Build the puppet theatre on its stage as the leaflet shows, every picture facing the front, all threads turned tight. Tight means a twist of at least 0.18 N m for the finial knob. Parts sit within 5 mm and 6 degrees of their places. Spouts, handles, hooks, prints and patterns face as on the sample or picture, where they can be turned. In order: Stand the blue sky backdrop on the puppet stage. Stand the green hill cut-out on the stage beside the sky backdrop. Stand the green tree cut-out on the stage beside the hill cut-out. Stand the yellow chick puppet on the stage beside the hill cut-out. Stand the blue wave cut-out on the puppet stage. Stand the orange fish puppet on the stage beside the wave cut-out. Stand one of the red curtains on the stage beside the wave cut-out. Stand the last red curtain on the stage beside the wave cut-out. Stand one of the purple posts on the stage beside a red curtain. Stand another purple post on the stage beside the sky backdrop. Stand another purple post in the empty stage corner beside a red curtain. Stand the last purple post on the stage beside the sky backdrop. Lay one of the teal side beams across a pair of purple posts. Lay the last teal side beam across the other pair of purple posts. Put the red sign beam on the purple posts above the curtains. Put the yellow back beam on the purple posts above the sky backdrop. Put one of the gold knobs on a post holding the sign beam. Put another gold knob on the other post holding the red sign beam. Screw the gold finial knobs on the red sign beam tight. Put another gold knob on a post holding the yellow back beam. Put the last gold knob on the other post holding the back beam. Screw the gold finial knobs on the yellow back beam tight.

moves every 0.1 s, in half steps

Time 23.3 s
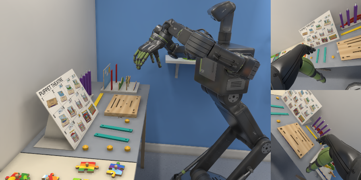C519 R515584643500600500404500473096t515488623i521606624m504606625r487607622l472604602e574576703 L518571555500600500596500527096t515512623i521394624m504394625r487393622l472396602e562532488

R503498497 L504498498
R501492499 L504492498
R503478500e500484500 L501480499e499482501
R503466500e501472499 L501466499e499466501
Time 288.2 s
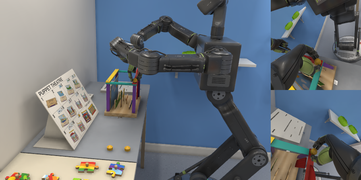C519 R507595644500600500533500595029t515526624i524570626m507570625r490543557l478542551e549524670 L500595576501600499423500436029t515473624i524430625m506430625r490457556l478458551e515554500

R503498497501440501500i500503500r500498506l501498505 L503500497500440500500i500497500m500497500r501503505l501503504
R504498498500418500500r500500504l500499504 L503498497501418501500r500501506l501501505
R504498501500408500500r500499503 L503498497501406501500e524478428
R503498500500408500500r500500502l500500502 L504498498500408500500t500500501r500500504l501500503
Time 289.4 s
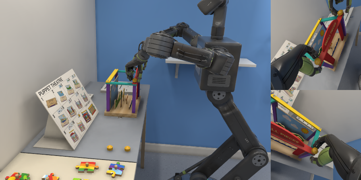C519 R508595644500600500401500511037t515521624i524573626m507573625r490540566l478539559e584537698 L500595576501600500579499439037t515479625i524427625m506427625r490460566l478461559e523533485

R501498499500418500500 L500498500501418501500
R501498499500422500500 L501496499501420501500e486480570
R501498499500424500500 L501498499500422500500
R501496499501422501500e493518502 L503498497500422497500
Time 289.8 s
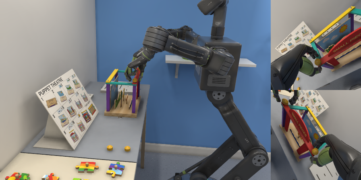C519 R508595644501600500412501452037t515521624i524573626m507573625r490540566l479539560e590542700 L500595576499600501600501496037t515479625i524427625m506427625r490460566l478461559e520529499

R503496497501420501500e477524499 L504498498501422499500
R503498497500416500500e464524495 L501498499500418500500
R503498497500408500500 L501500499500408500500e498500581
R503498497500400500500 L501500499500402500500e508488585
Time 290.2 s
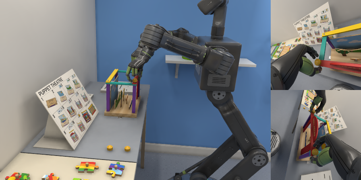C519 R508595644501600501458501409037t515521624i524573626m507573625r490540566l479539560e582546699 L500595576499600501582500557037t515479625i524427625m506427625r490460566l478461559e519529516

R503498497499398501500 L503500497499400499500e519470584
R503498497499400501500 L501496499500402500500
R503498497501410501500 L501494499501410501500e491544540
R501498496501428501500 L503498497500428500500
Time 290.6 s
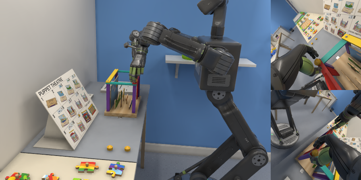C519 R508596644500600500530500405037t515521624i524573626m507573625r490540566l479539560e566546692 L500595576499600500523500597037t515479625i524427625m506427625r490460566l478461559e520529529

R501496496500458500500 L501500496500460500500e494530513
hold
hold
L504498498
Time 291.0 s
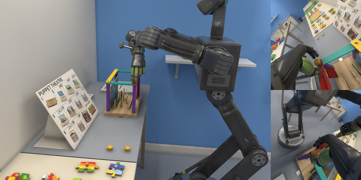C519 R508595644500600500547500412037t515521624i524573626m507573625r490540566l479539560e562546689 L500595576499600499505501600037t515479625i524427625m506427625r490460566l478461559e519533531

hold
hold
R498498496
L501500496
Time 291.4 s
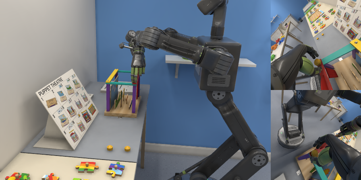C519 R507595644500600500547500412037t515521624i524573626m507573625r490540566l479539560e562546689 L499595576499600499506501600037t515479625i524427625m506427625r490460566l478461559e519533531

hold
hold
Rt500501500i500498500m500499500 Lt500498500i500501500m500501500
R499498499t500505500i500494500m500490500 Lt500494500i500510500m500510500
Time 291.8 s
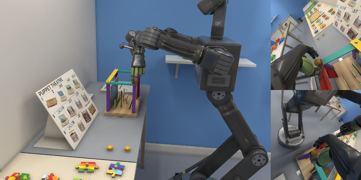C519 R507595644500600500547500412036t515522624i524572626m507572625r490540566l479539560e562546689 L499595576499600499506501600035t515478625i524428625m506428625r490460566l478461559e519533530

R496498502m500495500 L503498500
R497498500t500504500i500494500m500494500 Lt500494500i500506500m500505500
Rt500504500i500494500m500496500 Lt500497500
Rt500504500 Lt500495498i500502499m500502499r500500499
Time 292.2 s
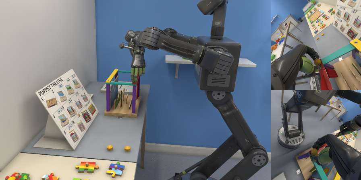C519 R506595644500600500547500412023t515527624i524564626m507565626r490540566l479539560e561546689 L500595576499600500506501600023t515473625i524435626m506435625r490460566l478461559e519533531

R503498497500504500500t500504500 L503498497500504500500t500491497i499505498m500505498r500500497l501500498
R503498497500524500500t500505499i500497499m499497499l500500499 L503498497500524500500t501489497i499506498m500506498
R503498497501548501500t501510497i499495498m499495497r500500497l500500498 L503498497500548500500t501489497r500500497l501500497
R504498498501574501500t501512496i499494498m499494497l501500497e559500533 L501498499500574500500t500489497i499506499r500500497e505470473
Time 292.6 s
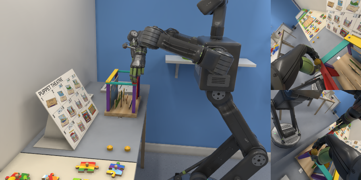C519 R506596644500600501522501403020t514528624i524563625m506563625r490540564l479539558e565547691 L499596576499600500532500595020t516471624i524437625m506436625r490460563l479461557e519532529

R503498497500594500500t502510497m500495498r500500497 L501498499500594500500r500500497l501500498
R503498497500602500500t502513496i499494498m500494498r500500497l501501497 L501498496500602500500r500500497l500500498
R501498496500604500500t503515496i499493498m500493498r500500497e575500526 L501498496500602500500t500488497i499507498m500506498r500500497l500500498e501480429
R500496497499596501500t503516496i499492498m500492497r500500497l500500498 L501498496500594500500t500486496i499508498l500500498
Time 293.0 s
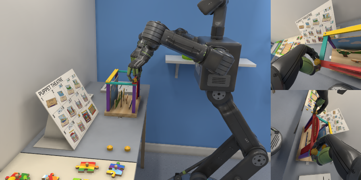C519 R507596644501600501449501414019t514529624i524563625m506563625r491540561l479540555e582547699 L500596576499600500589501546019t516471624i524437625m507437625r490460559l479461554e520526516

R500496497499586501500r500500497l500500498 L500498497500586500500t500485496m499507498r500499497l500499498
R501498496500582500500l500500498 L500498497500582500500l500499498e505502425
R503498497500582500500t503514496r499501498l500501498 L500498497501580499500
R503498497500582500500t503511497i498493498m500494498l500501498 L501498496501578499500t499487496i499507498m500505498r499499499l500499499
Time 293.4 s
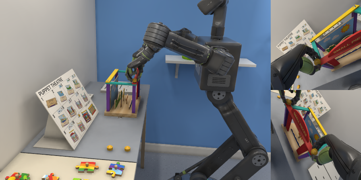C519 R507596644500600500408500460019t515529624i524563625m506563625r490540558l479540553e589547700 L499596576500600500599500486018t516470624i524437625m505437625r490459557l478460552e521526500

R501498499500584500500t502510497i498494498r499501499 L503500497500582500500t499488497i499506498l500499499e512518426
R500498497500586500500m500495498r500501499l500501499 L501500499500584500500t499489497r500498499
R500498497500584500500r500501499 L500498497500582500500t499490497i499505498m501504498
R501498499500578500500r500501499l500501499 L500498497501576499500e511520454
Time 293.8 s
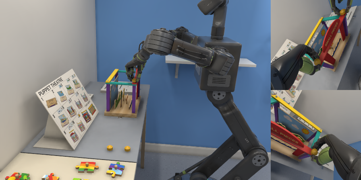C519 R506595644500600500402500522019t515528624i523563625m507563625r490541557l478541551e582544698 L499596576500600500572500430019t516471624i524437625m506437625r490457556l478459551e524531485

R501498499500574500500t503513497i499494498m499494498r500501499 L500498497501572499500
R501498499500572500500t503514496i499493498r500502499e433470465 L501498499500572500500t499488496i499506498m500505498
R501498499501572499500 L501498499501572501500t499486496i499507498m500506498
R501498499501572499500m500494498 L501498499501572501500t499485496m500507498e486570495
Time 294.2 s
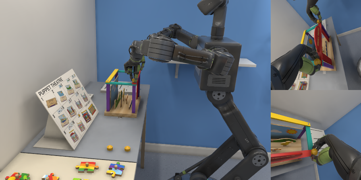C519 R506595644499600500428499570019t515529624i524563625m506562625r490543556l478542551e569538691 L499596576501600500526500403019t516471624i524437625m506437625r490457556l478459551e524537480

R500498497500578500500 L500498497500578500500e475600516
R501498499500588500500e433472443 L500498497500588500500e473594537
R503498497500596497500e441448434 L501498499500596500500
R501498499500600497500e449438428 L503498500499602501500t499487496i498507498
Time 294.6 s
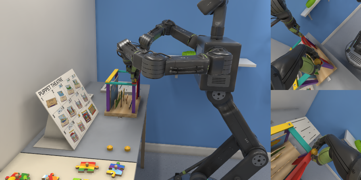C519 R506596644500600500488500599019t515529624i524563625m506562625r490543556l478542551e555531680 L499596576501600499459500409019t515470624i524437625m506436625r490457556l478459551e519554487

R503498500500598500500e459452435 L503498500499600501500
R503498500501588501500t502513497e469476451 L503498500500588500500t499489497m500506498
R503496500500562500500 L503498500500564500500i499506498
R501498499500528500500 L504498498499530501500
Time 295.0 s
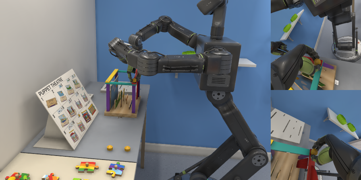C519 R506596644500600501543499590019t515529624i524563625m506562625r490543556l478542551e548525669 L499596576501600499417501445019t515471624i524437625m506436625r490457556l478459551e515556503

hold
Rt501511497i499494498m500495498 Lm500505498
hold
Rt501510497m500496498
hold
R503498500t501511497 L503498500
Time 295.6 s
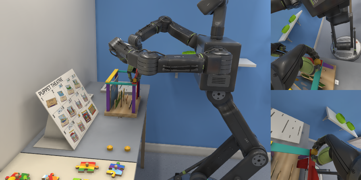C519 R506596644500600501543499590019t515528624i524563625m506562625r490543556l478542551e548525669 L499596576501600498416500445019t515471624i524438625m506436625r490457556l478459551e515555504

Rt502514496i499493498m500494498
R504496498t502516496i499492498
Rm500493498
hold
Rt501511497i499493498m500495498 L501496499t500491498i499504499
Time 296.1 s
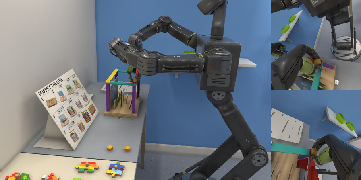C519 R506595644500600501543499590019t515529624i524563625m506563625r490543556l478542551e548525669 L499596576501600498416500445019t515471624i524438625m506436625r490457556l478459551e515555504

R503498500500496500500t500504499i500498499m500498499 L501496499501496501500t500497499i500501499m500502499
R503498500500492500500t500499500i500501500m500501500 L501496499501492501500t500501500i500499500m500499500
R503496497500490500500t500497500i500503500m500503500 L501496499500488500500t500503500i500497500m500497500
R503496497500484500500t500495500i500505500m500505500 L503496497500484500500t500505500i500495500m500495500
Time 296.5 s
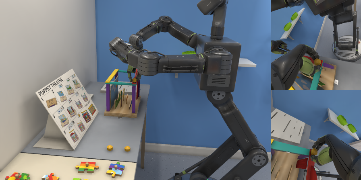C519 R506595644500600501537499593024t515527624i524565625m506565625r490543556l478542551e548525670 L499596576500600499420499440024t515473624i524435625m506434625r490457556l478459551e515556503

R503498497500468500500t500492500i499509500m500510500r500498504l500499504 L503498497500470500500t500507500i500491500m500492500r500500503l500500503
R501498499499450501500t500495500i500507500m500507500l500499503e518490513 L503498497500450500500i500493500r500501504l500501503
R503498497499426501500r500498507l501498506 L503498497500426500500t500503500r500502507l501502506
R504496498501410501500r500500504l500499503 L503498497501410501500m500499500r500501504l500501503e522486424
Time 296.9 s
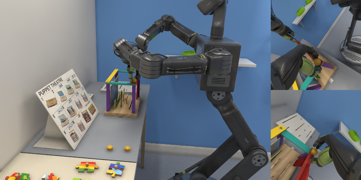C519 R506595644500600500492500600037t515521624i524573625m506573625r490541562l478540556e553523674 L499596576500600498455499411037t515479624i524427625m506427625r490459562l479460556e517556493

R504496498501408501500r500500504l500500503 L504496498501406501500r499499503l500500503
R504498498500410500500l500500502 L503496500503408500500r500500502l500500502e524456446
R503500500500414500500r500500502e561516551 L501498501501414499500r500500502
R503498500500420500500r500500502e561530554 L503496500501420499500
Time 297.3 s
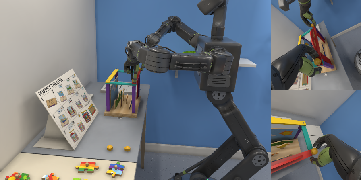C519 R507595644499600500431499573037t515521624i524573625m506573625r490541565l478540558e565525685 L499596576501600499520499402038t515480624i524427625m506427625r490459564l478460558e522547480

R501498499500422500500l501500501 L503498500500420500500r500501501l501500501
R503500500500424500500r500499501 L503498500500422500500r500501501e504456511
R503498500500424500500 L501498501501424501500r500501501
R503496500500424500500 L501498499501422501500l500501501
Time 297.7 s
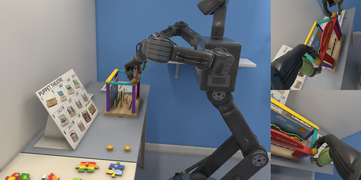C519 R507595644500600500403500523037t515521624i524573625m506573625r490540566l479540559e580534695 L500596576500600500571500429038t515480624i524427625m506427625r490460565l479460559e523538482

R501498499500420500500 L501498499501418499500r500500501e486476549
R501498499500416500500 L501498499501416499500
R501498499499418501500 L501498499500418500500
R501498499499424501500 L501498499500422500500e486482573
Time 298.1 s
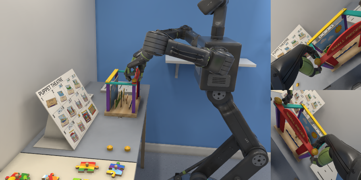C519 R507596644500600500407500462037t515521624i524573625m506573625r490540566l479540559e589541700 L499595576500600501599500484038t515480624i524427625m506427625r490460566l479461560e520533494

R501496499501424501500e497520503 L501498499500424500500
R501496499501424501500 L501498499500424500500
R501498499500422500500e469528496 L501498499500422500500
R501498499500412500500 L503498500500414500500e498496581
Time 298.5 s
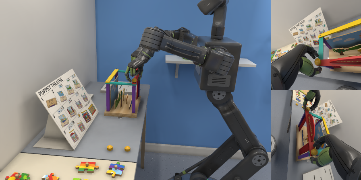C519 R507596644501600500444501417037t515521624i524573625m506573625r490540566l479540559e586546700 L499595576499600501591500542038t515480624i524427625m506427625r490460566l479461560e518531510

R504500498500404500500e438516483 L504500498499406499500e508478585
R501496496500398503500 L503498497500400500500e518466585
R503498497501398501500 L501496499501398501500e516482573
R503496497500406500500 L501496499501408501500e499528550
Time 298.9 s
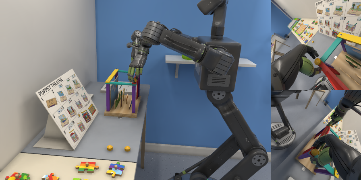C519 R507596644500600500516500401037t515521624i524573625m506573625r490540566l479540559e571547694 L499595577498600500537501593038t515480624i524427625m506427625r490460566l479461560e521527527

R501498496500418500500 L501498496500420500500e488554532
R501498496501446501500 L501500496501446499500
R503496497501478501500 L501498499500478500500
hold
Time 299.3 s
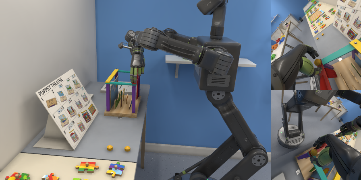C519 R507595644500600500547500412037t515521624i524573625m506573625r490540566l479540559e562547689 L499595576499600499504501600038t515480624i524427625m506427625r490460566l479461560e519534531

hold
hold
hold
L500500494
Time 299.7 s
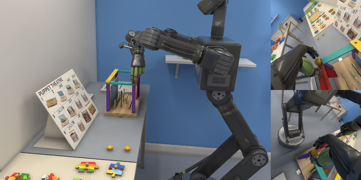C519 R507595644500600500547500412037t515521624i524573625m506573625r490540566l479540559e562547689 L499595576499600499505501600038t515480624i524427625m506427625r490460566l479461560e519534531

R500498494
R501498496
L503498497
hold
hold
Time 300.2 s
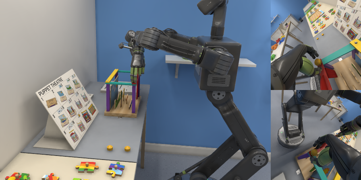C519 R507596644500600500547500412037t515521624i524573625m506573625r490540566l479540559e561547689 L499595576499600499505501600038t515480624i524427625m506427625r490460566l479461560e519534531

R500498500t500508500i500491500m500495500 L500500497t500492500i499507500m500508500
R499498501t500510500i500490500 Lt500497500i499500500m500501500
Rt500504500i499494500m500495500 L501500499t501492499i499503500m500503499r500500498l500499498
Rt500503500i499496500m500494500 Lt500496500i500504500m500505500r499500500l500499500
